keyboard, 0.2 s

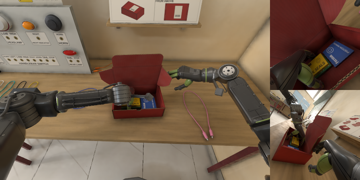R 180 436 437, -49 85 19, -80 -53 28, 46, tips 15 15 124, 23 76 125, 7 77 125, -10 40 66, -21 39 59. L -26 531 396, 0 100 2, -8 2 -100, 88, tips 14 6 124, 24 -98 126, 6 -97 125, -10 -40 66, -21 -39 59. Base. Camera 547, 0 74 68, 100 0 0

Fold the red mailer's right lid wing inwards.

R> a18 r3 s11 i1 e8 j1 index 0 1 0 L> middle 1 -2 0
